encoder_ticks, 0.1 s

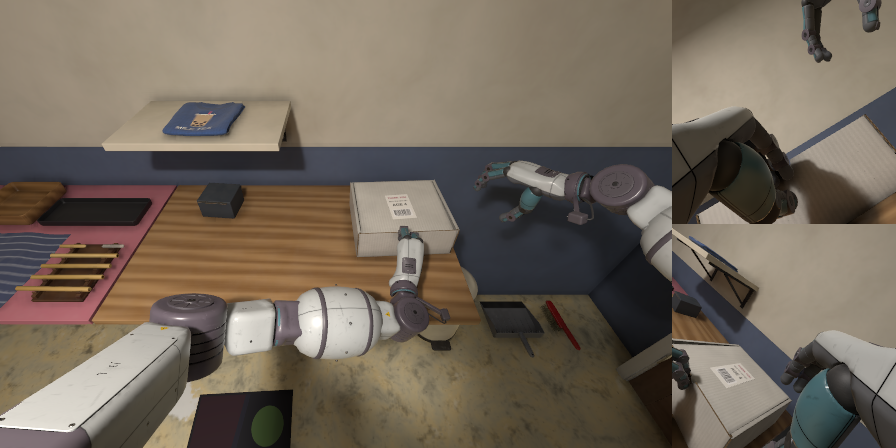R joints 51 64 -37 91 101 -33 -36, 779 -409 1014, 37 26 -89, 74 51 45, 80, tips 22 8 153, 30 108 155, 5 108 154. L joints 67 8 -96 78 -48 -75 110, 763 -205 860, 85 -9 -52, -52 6 -85, 14, tips 21 -41 153, 30 -76 155, 5 -75 154. Torso joints 524. Base. Head 0 43. Camera 164 0 1504, 73 0 -68, 0 -100 0
2627,2778,1631,3086,3194,1674,1641,80,22,8,153,30,108,155,5,108,154,2810,2140,952,2939,1498,1196,3295,14,21,-41,153,30,-76,155,5,-75,154,524,0,0,2048,2047,2538

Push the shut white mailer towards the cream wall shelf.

2627,2778,1631,3086,3194,1673,1641,80,22,8,153,30,109,154,5,108,154,2820,2139,945,2932,1506,1198,3303,15,21,-41,153,30,-75,155,5,-77,155,524,0,0,2048,2046,2538
